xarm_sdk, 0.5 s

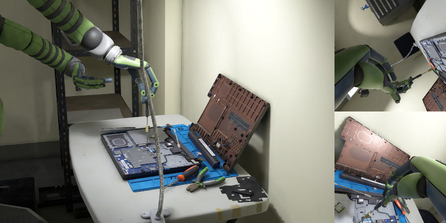R 646 -338 187, 24 -17 -96, 90 -33 29, 0, tips 17 34 147, 24 50 142, 5 47 140. L 544 -148 200, 78 -62 0, 62 78 1, 27, tips 15 -20 147, 23 -62 144, 6 -62 143. Camera 354 -1687 597, 25 92 -31, 97 -26 0
right.set_servo_cartesian([646.2, -338.1, 187.1, 163.4, 4.0, 68.6])
right.set_gripper_position(0)
right.move_thumb(16.6, 33.9, 146.8)
right.move_index(23.7, 50.4, 142.4)
right.move_middle(5.0, 47.0, 139.9)
left.set_servo_cartesian([544.4, -147.5, 200.3, 103.0, 89.7, 64.4])
left.set_gripper_position(197)
left.move_thumb(14.6, -19.9, 146.8)
left.move_index(23.5, -62.2, 144.0)
left.move_middle(5.7, -62.3, 143.5)

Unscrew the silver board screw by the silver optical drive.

right.set_servo_cartesian([644.8, -339.8, 182.9, 163.5, 3.9, 93.7])
right.move_thumb(16.7, 48.3, 145.3)
right.move_index(20.8, 38.6, 136.9)
right.move_middle(5.2, 40.9, 136.2)
left.set_servo_cartesian([544.7, -147.4, 200.1, 106.1, 89.7, 67.6])
left.set_gripper_position(196)
left.move_thumb(14.6, -20.2, 146.8)
left.move_index(23.4, -61.7, 144.0)
left.move_middle(5.7, -62.4, 143.4)
